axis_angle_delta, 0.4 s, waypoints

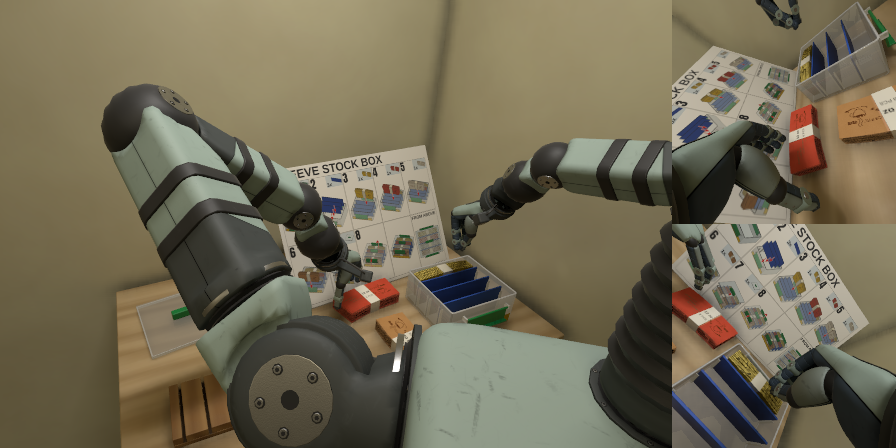R 610 56 149, 0 0 -100, 76 65 0, 0, tips 11 37 104, 18 43 106, 3 45 105, -10 42 102. L 486 263 84, 3 -2 -100, -98 18 -4, 75, tips 13 5 104, 17 -83 105, 3 -83 105, -10 -84 102. Base. Camera -138 148 584, 85 19 -49, 24 -97 3

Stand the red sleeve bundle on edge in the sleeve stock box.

right position: 0.0 0.0 0.0; gripper: 0.0; thumb: 0.2 0.5 -0.1; index: 0.0 -0.3 -0.1; middle: 0.0 0.0 0.0; ring: 0.0 0.0 0.0
left position: 2.7 -0.8 -0.3; rotation: -0.01 0.03 1.00 33.3; gripper: 7.6; thumb: 0.0 0.0 0.0; index: 0.0 0.0 0.0; middle: 0.0 0.0 0.0; ring: 0.0 -0.1 0.0
base: 0.0 0.0 -0.1
